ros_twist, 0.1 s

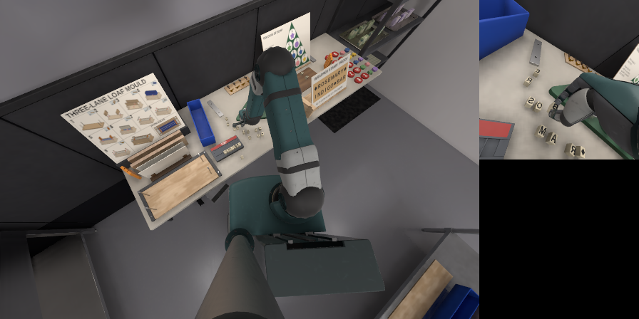R 576 130 55, -1 7 -100, 99 12 0, 3, tips 15 34 123, 16 60 125, 6 43 68. Base. Head -3 68. Camera -3 170 893, 37 -2 -93, -5 -100 0

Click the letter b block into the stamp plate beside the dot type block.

twist: {linear: {x: -0.158, y: 0.103, z: 0.081}, angular: {x: -0.04, y: -0.01, z: 0.29}}
gripper: {position: 0.000}
thumb: {thumb_x: 0.000, thumb_y: 0.000, thumb_z: 0.000}
index: {index_x: 0.000, index_y: 0.000, index_z: 0.000}
middle: {middle_x: 0.000, middle_y: 0.000, middle_z: -0.014}
cmd_vel: {linear: {x: 0.000, y: 0.000}, angular: {z: 0.00}}
head: {pan: 0.00, tilt: 0.00}
